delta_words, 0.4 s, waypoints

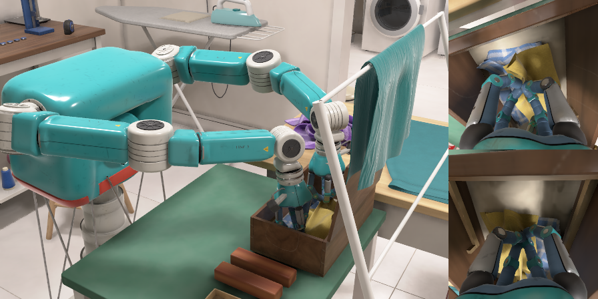R 160 703 1018, 15 98 -10, -19 13 97, 0, tips 0 -2 115, 9 0 120, 0 4 127, -6 0 128. L 242 685 1129, 3 100 -2, 100 -3 -9, 0, tips 0 5 118, 11 0 116, 0 -9 120, -6 0 120. Base. Camera 737, -1 44 90, 100 1 0

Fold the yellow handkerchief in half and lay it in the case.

R right 0t500514487i467500467m500449443r553500443 L right 10 down 14 near 5 tipnear 1 cw 3 tipright 1 close 1t500479483i475500481m500535466r536500463 B500500500
